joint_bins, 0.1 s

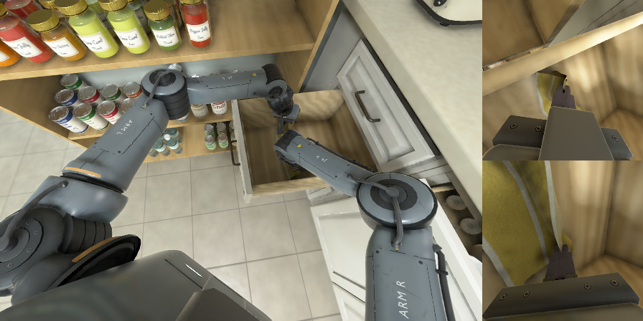R joints 88 -6 -129 67 -73 -17 -58, 576 -101 483, 39 -43 -81, 61 -54 58, 2. L joints 82 20 -93 66 -52 -9 140, 687 65 579, 41 -28 -87, 7 -94 33, 2. Torso joints 317. Base. Head 31 69. Camera 207 29 1184, 31 19 -93, 52 -85 0

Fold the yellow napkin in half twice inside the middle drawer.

130 131 132 131 127 132 127 0 128 128 128 128 128 128 128 0 128 128 128 128 128 128
